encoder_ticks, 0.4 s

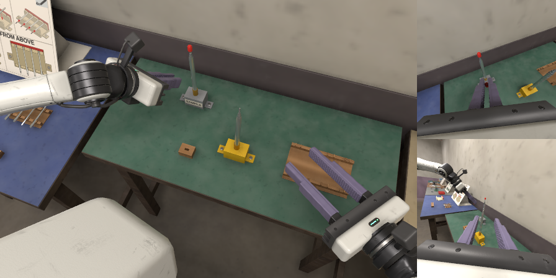R joints 108 95 -95 132 129 -24 -31, 454 -195 256, 64 75 -18, 76 -64 0, 45. L joints 127 40 -114 103 -96 53 -130, 609 134 198, 67 -22 -71, -31 -95 0, 11. Torso joints 204. Camera 174 -123 797, 45 18 -87, 31 -95 -4
3278,3128,964,3545,3511,1773,1691,45,3496,2507,753,3221,958,2649,573,11,204

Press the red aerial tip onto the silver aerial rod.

3277,3129,963,3545,3512,1774,1689,45,3521,2438,774,3212,977,2677,628,7,205
